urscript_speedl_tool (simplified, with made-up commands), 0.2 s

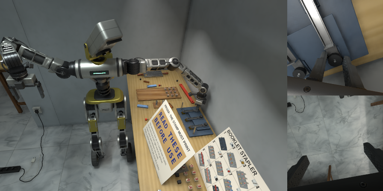R -564 588 702, 0 100 0, 99 0 15, 110. L 469 958 1042, 0 100 0, 46 0 89, 31. Base. Camera 1009, 2 63 78, 100 -4 0

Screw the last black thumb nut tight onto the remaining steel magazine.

right: speedl(in_tool([0.000, 0.000, 0.000, 0.00, 0.00, 0.00]), a=5)
right: rq_move(0)
left: speedl(in_tool([0.000, -0.001, -0.027, 0.00, 0.00, -0.98]), a=5)
left: rq_move(182)
set_base([0.000, 0.000, 0.00])
